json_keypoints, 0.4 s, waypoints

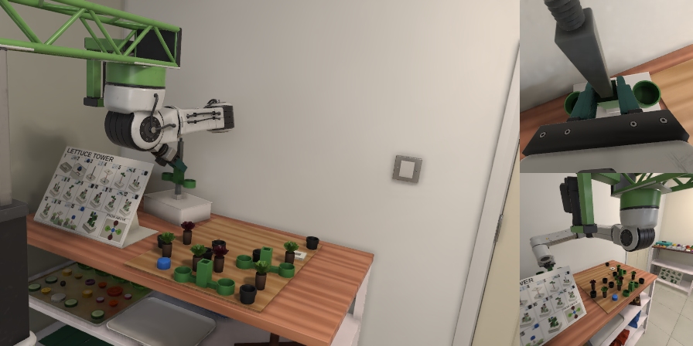R 887 256 206, 76 -18 -63, -23 -97 0, 35. Base. Camera -458 -707 570, 89 40 -21, 43 -90 10
{"arm": {"points": [795.4, 277.6, 281.5, 892.8, 283.0, 206.5, 880.2, 229.6, 206.3]}, "base": [0.0, 0.0, 0.000]}

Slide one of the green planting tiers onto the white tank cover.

{"arm": {"points": [795.9, 277.8, 236.2, 893.1, 279.2, 162.0, 882.4, 233.4, 162.0]}, "base": [0.4, 0.2, -0.001]}
